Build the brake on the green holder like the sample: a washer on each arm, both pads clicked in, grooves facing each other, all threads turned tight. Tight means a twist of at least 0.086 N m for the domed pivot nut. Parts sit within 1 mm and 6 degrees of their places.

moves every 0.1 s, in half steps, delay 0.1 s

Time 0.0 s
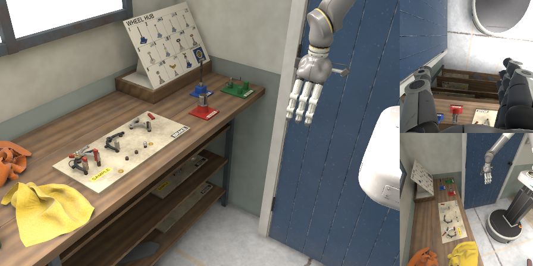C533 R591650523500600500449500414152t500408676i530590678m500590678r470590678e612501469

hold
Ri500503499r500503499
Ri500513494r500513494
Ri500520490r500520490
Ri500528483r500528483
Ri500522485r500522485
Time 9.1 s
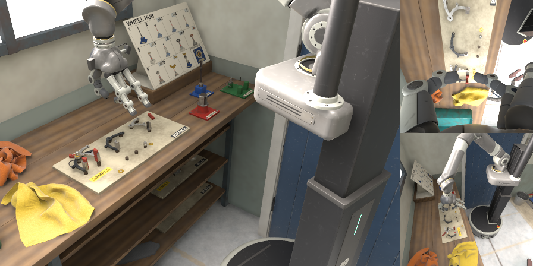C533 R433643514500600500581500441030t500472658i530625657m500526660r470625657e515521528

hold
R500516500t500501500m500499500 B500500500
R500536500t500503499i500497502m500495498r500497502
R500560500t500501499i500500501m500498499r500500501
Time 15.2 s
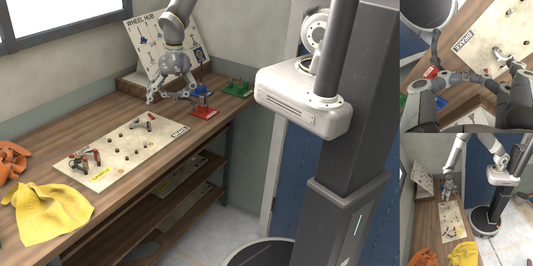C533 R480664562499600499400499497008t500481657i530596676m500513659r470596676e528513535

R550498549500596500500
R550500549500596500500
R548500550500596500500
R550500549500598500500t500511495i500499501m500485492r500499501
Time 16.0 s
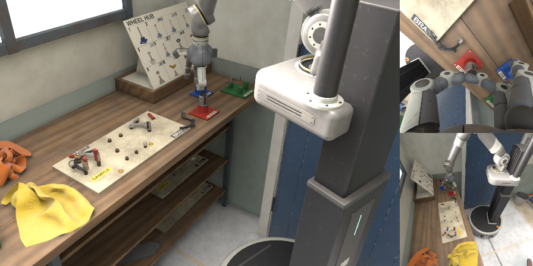C533 R502664584498600502490498599000t500486658i530617664m500506659r470617664e528512535

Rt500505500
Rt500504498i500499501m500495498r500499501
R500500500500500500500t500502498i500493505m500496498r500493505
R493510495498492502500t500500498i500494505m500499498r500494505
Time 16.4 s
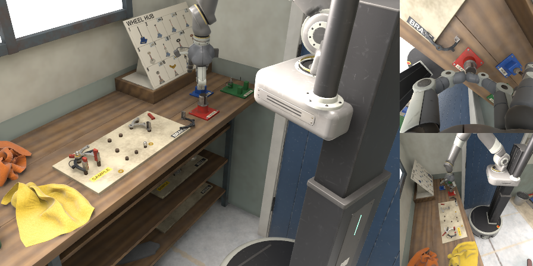C533 R503664584498600502490498600000t500488659i530621660m500507660r470621660e528512535

R479524488498480502500t500493500i500500501m500508500r500500501
R466538482495454507500t500488499i500506496m500516500r500506496
R457550476490424510500t500487500i500505495m500516500r500505495
R454558474486410511500m500511500
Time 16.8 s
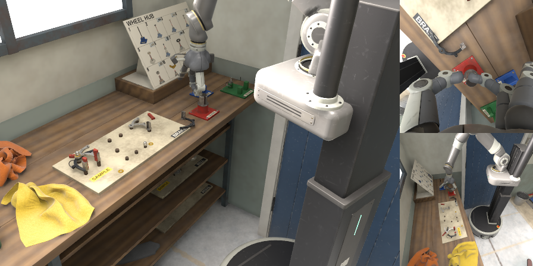C533 R497670581495600498464500593013t500480658i530622659m500517660r470622659e529515539

R452558475486412511500t500495500i500502498r500502498
R461552479489438508500
R475544487494472503500
R488528492498492502500
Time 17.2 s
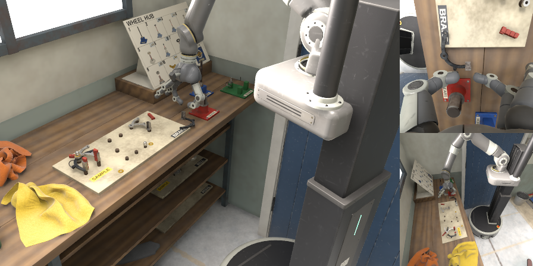C533 R487684576494599485420505560027t500473658i530625657m500524660r470625657e529530553

hold
hold
hold
hold
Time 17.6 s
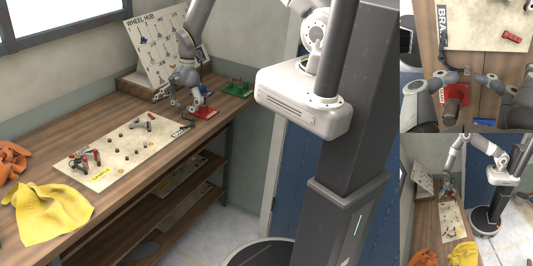C533 R487685575494599485420504559028t500473658i530625657m500524660r470625657e529531554

R498508502
R498518502
R500524500
R500524498
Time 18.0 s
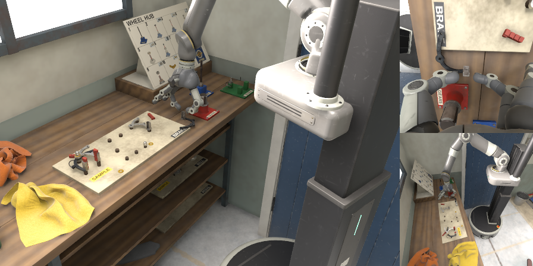C533 R487688575494599485420504559028t500473658i530625657m500524660r470625657e528534555

R500520500
R500516500
hold
hold
